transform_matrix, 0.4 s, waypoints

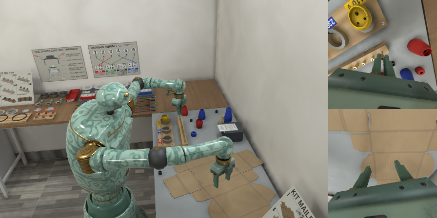R 682 -117 110, 0 0 -100, 68 73 0, 66. L 382 530 87, -1 0 -100, 45 89 -1, 9. Base. Camera 658 -1069 1045, -20 84 -49, 98 20 -6
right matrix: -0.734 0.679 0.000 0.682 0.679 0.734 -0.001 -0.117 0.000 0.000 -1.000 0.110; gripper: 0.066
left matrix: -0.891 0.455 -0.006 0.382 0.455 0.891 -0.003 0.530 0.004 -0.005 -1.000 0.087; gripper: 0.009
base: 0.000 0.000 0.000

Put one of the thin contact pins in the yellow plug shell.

right matrix: -0.733 0.680 -0.001 0.682 0.680 0.733 0.004 -0.117 0.004 0.003 -1.000 0.110
left matrix: -0.850 0.526 -0.006 0.341 0.526 0.850 -0.002 0.523 0.004 -0.004 -1.000 0.151; gripper: 0.000
base: 0.000 0.000 -0.001
